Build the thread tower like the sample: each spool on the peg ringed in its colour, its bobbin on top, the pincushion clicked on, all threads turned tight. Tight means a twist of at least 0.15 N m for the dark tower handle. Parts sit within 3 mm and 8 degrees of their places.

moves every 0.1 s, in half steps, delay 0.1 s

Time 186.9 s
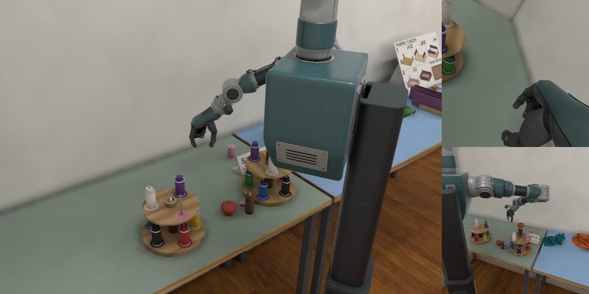C529 R484674571500600499400500498026t515518625i515576626m507543574r490540566l478539560e581590569

R550528594502518500500
R550530594500518500500
R552532591500518500500
R552534591502518500500
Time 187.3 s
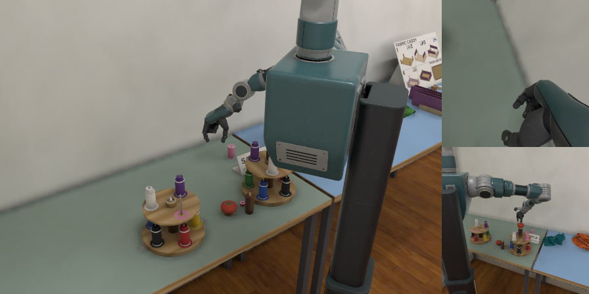C529 R495680591500600499401500511026t515518625i515576626m507543574r490540566l478539560e585588568

R550534590502518500500
R547536588502518500500
R545538582500518500500e480534499
R536538563502514500500
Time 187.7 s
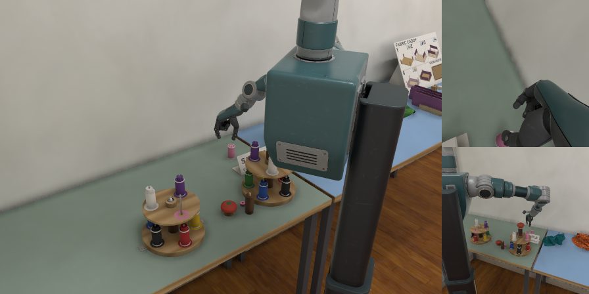C529 R505688611500600500403500524026t515518625i515576626m507543574r490540566l478539560e584592568

R519536536
R510526511502502500500
R504510501
hold
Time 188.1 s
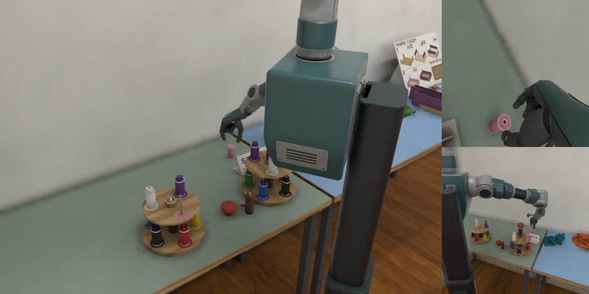C529 R509695618500600500404500528026t515518625i515576626m507543574r490540566l478539560e581598567

hold
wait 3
R497496496
hold
hold
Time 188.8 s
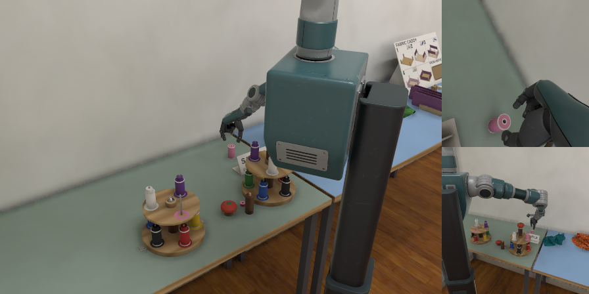C529 R509695618500600500404500528026t515518625i515576626m507543574r490540566l478539560e581598567

hold
R501510496
R501526496
R501538496
R501542496
